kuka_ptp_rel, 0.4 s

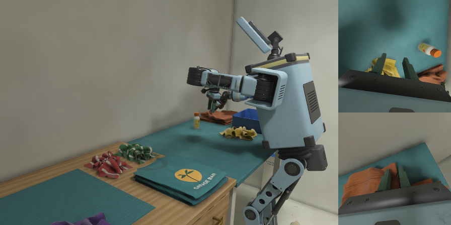R joints 78 37 -54 33 -106 38 -7, 717 -511 850, 66 0 -75, -11 -99 -10, 22. L joints 115 17 -98 104 86 -79 -37, 444 5 994, 14 -5 -99, 80 -58 15, 46. Torso joints 467. Base. Camera -391 1504 1381, 60 -76 -24, -78 -62 2

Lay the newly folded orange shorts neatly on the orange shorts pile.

R: PTP_REL {A1 -0.77, A2 5.36, A3 -2.05, A4 11.94, A5 -4.46, A6 2.66, A7 10.49}
R: GRIP(28.4)
L: PTP_REL {A1 0.01, A2 0.02, A3 0.00, A4 0.06, A5 -0.01, A6 0.00, A7 0.05}
